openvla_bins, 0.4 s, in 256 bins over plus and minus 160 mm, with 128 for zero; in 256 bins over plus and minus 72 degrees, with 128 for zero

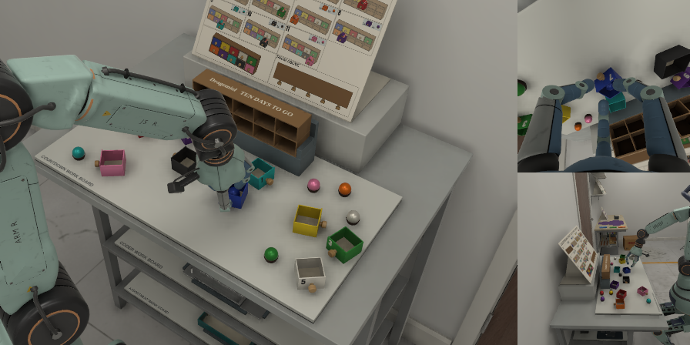R -61 34 1189, 7 46 89, -4 -89 46, 33, tips 0 -25 147, 21 12 147, -22 12 147. Base. Camera 1732, 3 -71 -70

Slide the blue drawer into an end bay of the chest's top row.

126 146 135 138 142 152 60 128 128 128 128 128 128 128 128 128 128 128 128
